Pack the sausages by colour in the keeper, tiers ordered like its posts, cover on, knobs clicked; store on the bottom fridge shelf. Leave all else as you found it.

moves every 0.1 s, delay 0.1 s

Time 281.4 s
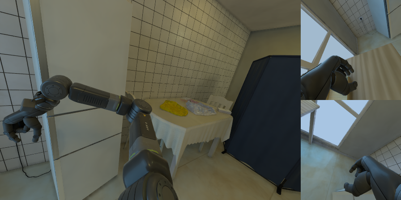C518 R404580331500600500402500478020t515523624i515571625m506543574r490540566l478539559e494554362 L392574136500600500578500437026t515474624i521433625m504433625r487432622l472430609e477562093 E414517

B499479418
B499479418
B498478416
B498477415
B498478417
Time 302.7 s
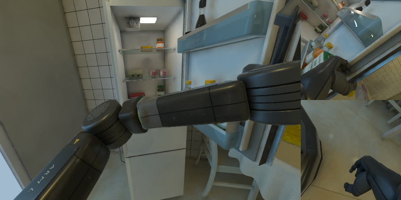C518 R588764216486591460530542586020t515523624i515571625m506543574r490540566l478539559e599634206 L586509321599500517517500401026t515474624i522433625m504433625r488432622l472430609e475535311 E519509

L517499503500496500500e517483483
L513499502500497500500e514488486
L509499502500497500500e511492489
L504498501
hold
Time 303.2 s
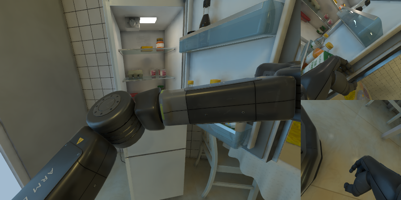C518 R588764216486591460530542586020t515523624i515571625m506543574r490540566l478539559e599634206 L596509323597500524524500403026t515474624i522433625m504433625r488432622l472430609e483528304 E519509

hold
L498499499
hold
hold
R499499500 L498499499
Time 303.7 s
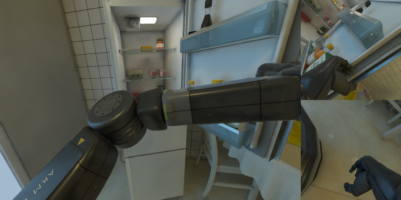C518 R588764216486591460530542586020t515523624i515571625m506543574r490540566l478539559e598634206 L596510323597500525525500403026t515474624i522433625m504433625r488432622l472430609e483528304 E519509

L497498499
hold
hold
hold
L492512499500502507500t500507500i499493500m500493500r500494500l500493500
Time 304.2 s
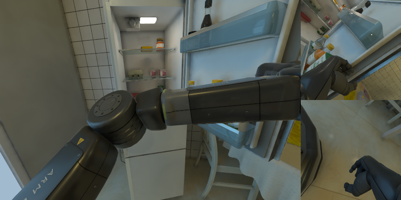C518 R588765216486591460530542586020t515523624i515571625m506543574r490540566l478539559e598634206 L596509323597500525525500403026t515474624i522433625m504433625r488432622l472430609e483528304 E519509

L484526498499505515500t500512500i499488500m500488500r500489500l500488500e481501511
R499498500 L475540498498508523500t500517500i500484500m500484500r500488500l500484500e470499514
L468549496498511529500t500518500i500483500m500483500r500486500l501487499e465500515
L464552494498513531500t500518500i500483500m500482500r500483500l501488498e464502514
L461553492499515530500t500517500i500482500m500482500r500479500l500488496e463501511
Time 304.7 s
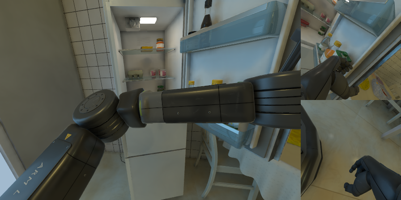C518 R587764216486591460530542586020t515523624i515571625m506543574r490540566l478539559e598634206 L588524322595526517516504401054t515487624i521418625m504419625r488420622l472415610e471528310 E519509

L457550489499517529500t500517498i500484499m500482499r500480499l500488495
L454546487499518528500t500513497i500488497m500487498r500485498l500489494
L451544486499520526500
L449542486499521524500m500497499
L446539486500523523500i500496498e459511504
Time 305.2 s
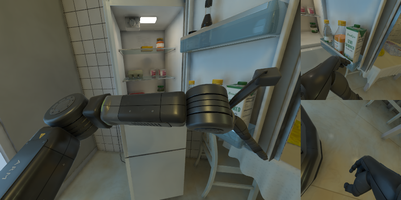C518 R588764216486591460530542586020t515523624i515571625m506543574r490540566l478539559e599634206 L565554316569572491483503401096t515513622i521394624m504392624r488392621l473398604e449532316 E519509

L444536485500525521500
L442533485501527518500t500501500
L441532487502528516500
L439531490503530514500
L437530493505533512500
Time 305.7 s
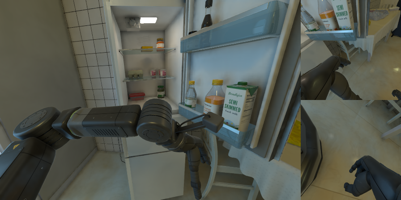C518 R588764216486591460530542586020t515523624i515571625m506543574r490540566l478539559e599634206 L534575307527591470443490419096t515515621i521395624m504391624r488390620l473398603e426541317 E519509

L438529498508535508500e452528486
L442529504511536505500e452525481
L446530512516536503500
L451530519520535502500
L456529525523533502500
